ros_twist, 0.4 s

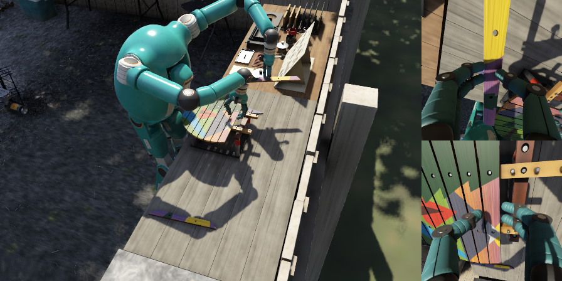R 437 21 917, -17 -4 -99, 97 19 -17, 30, tips 0 -23 145, 12 24 146, -12 24 146. L 462 337 955, 1 -4 -100, 54 -84 4, 16, tips 0 15 143, 12 -18 146, -12 -18 146. Base. Camera 1133 -1282 2134, -39 61 -69, 85 52 -2

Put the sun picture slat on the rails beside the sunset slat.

right_twist: {linear: {x: 0.016, y: -0.190, z: 0.065}, angular: {x: 0.02, y: -0.05, z: 0.49}}
right_gripper: {position: 0.038}
right_thumb: {thumb_x: 0.000, thumb_y: 0.000, thumb_z: 0.000}
right_index: {index_x: 0.000, index_y: 0.000, index_z: 0.000}
right_middle: {middle_x: 0.000, middle_y: 0.000, middle_z: 0.000}
left_twist: {linear: {x: 0.003, y: -0.145, z: -0.004}, angular: {x: -0.08, y: -0.03, z: -0.80}}
left_gripper: {position: 0.001}
left_thumb: {thumb_x: 0.000, thumb_y: 0.000, thumb_z: 0.000}
left_index: {index_x: 0.000, index_y: 0.000, index_z: 0.000}
left_middle: {middle_x: 0.000, middle_y: 0.000, middle_z: 0.000}
cmd_vel: {linear: {x: 0.000, y: 0.000}, angular: {z: 0.000}}
